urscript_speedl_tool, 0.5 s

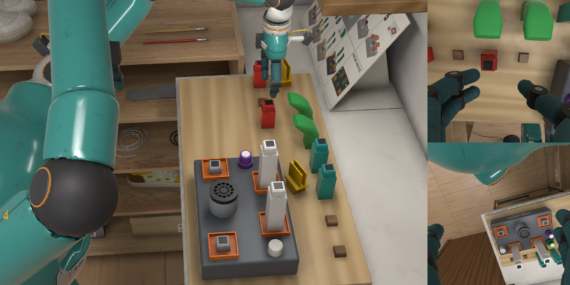R -181 629 699, 0 100 0, 14 0 99, 126, tips 0 -75 146, 12 74 147, -12 74 147. L 131 866 1060, 0 100 1, 6 1 -100, 44, tips 0 31 146, 12 -30 147, -12 -30 147. Base. Camera 1030, 0 71 71, 100 0 0

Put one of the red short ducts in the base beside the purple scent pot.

speedl(in_tool([0.000, 0.000, 0.000, 0.00, 0.00, 0.00]), a=5) # right
rq_move(0) # right
set_thumb([0.000, 0.000, 0.000]) # right
set_index([0.000, 0.000, 0.000]) # right
set_middle([0.000, 0.000, 0.000]) # right
speedl(in_tool([0.004, -0.029, 0.097, 0.00, 0.00, 0.00]), a=5) # left
rq_move(165) # left
set_thumb([0.000, 0.000, 0.000]) # left
set_index([0.000, 0.000, 0.000]) # left
set_middle([0.000, 0.000, 0.000]) # left
set_base([0.000, 0.000, 0.000])
